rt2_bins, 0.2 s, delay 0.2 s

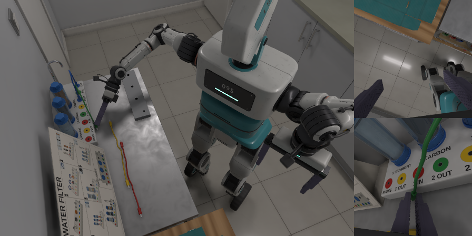R 422 -501 877, 80 14 -58, -41 -59 -70, 10. L 325 297 1228, 0 0 -100, 0 -100 0, 128. Base. Camera 770 267 1962, -46 -36 -81, -63 78 0

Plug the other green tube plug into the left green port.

0 123 125 137 114 135 128 254 128 128 128 128 128 128 0 128 128 128
